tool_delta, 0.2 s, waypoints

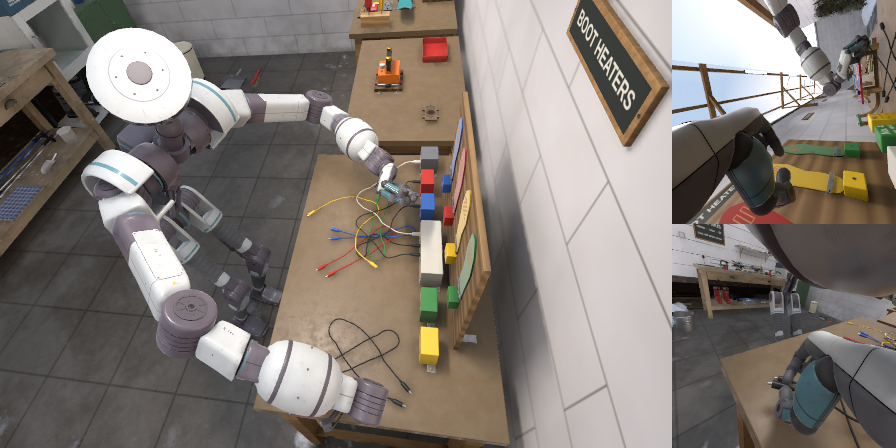R -190 1083 274, -40 92 -8, -46 -12 88, 0, tips 25 45 133, 27 71 135, 9 55 81. L 141 872 763, 72 6 -69, 54 58 61, 11, tips 24 -36 133, 26 -80 136, 9 -54 93. Base. Camera 1127, -9 78 62, 99 11 0

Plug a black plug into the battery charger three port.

R500500500t500505498i501494497m500501497 L500500500500500500501t500500500i500500500m500500500 B500500500
